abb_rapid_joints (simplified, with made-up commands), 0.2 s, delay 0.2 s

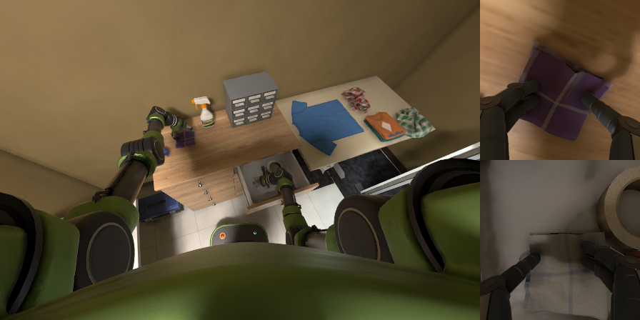R joints 6 -7 75 44 -70 47, 445 -176 21, 36 3 -93, 22 -97 6, 54, tips 0 -36 145, 12 36 146, -12 36 146. L joints 13 48 23 43 -66 89, 717 300 180, 0 0 -100, 47 -88 0, 60, tips 0 39 146, 12 -38 146, -12 -38 146. Torso joints 727. Base. Camera 98 -4 1014, 45 -4 -89, -8 -100 0
T_ROB_R: MoveAbsJ [5.8,-6.5,75.3,44.2,-70.5,47.0], v10, fine, tool0;
T_ROB_R: g_MoveTo 54.3;
T_ROB_R: Set_thumb [0.0,-35.8,145.5];
T_ROB_R: Set_index [11.5,35.7,146.1];
T_ROB_R: Set_middle [-11.5,35.6,146.1];
T_ROB_L: MoveAbsJ [13.3,48.5,22.9,43.0,-66.4,88.5], v10, fine, tool0;
T_ROB_L: g_MoveTo 59.7;
T_ROB_L: Set_thumb [0.0,39.1,145.5];
T_ROB_L: Set_index [11.5,-38.0,146.1];
T_ROB_L: Set_middle [-11.5,-37.5,146.3];
Set_torso [727.1];
Set_base [0.0,0.0,0.0];

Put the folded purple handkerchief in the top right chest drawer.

T_ROB_R: MoveAbsJ [3.9,-7.2,75.1,45.4,-66.5,46.1], v40, fine, tool0;
T_ROB_R: g_MoveTo 55.4;
T_ROB_R: Set_thumb [0.0,-36.7,144.9];
T_ROB_R: Set_index [11.5,36.0,146.2];
T_ROB_R: Set_middle [-11.5,35.9,146.2];
T_ROB_L: MoveAbsJ [11.9,35.2,47.2,39.7,-73.1,98.3], v500, fine, tool0;
T_ROB_L: g_MoveTo 59.9;
T_ROB_L: Set_thumb [0.0,38.8,145.2];
T_ROB_L: Set_index [11.5,-38.0,147.1];
T_ROB_L: Set_middle [-11.5,-38.3,146.3];
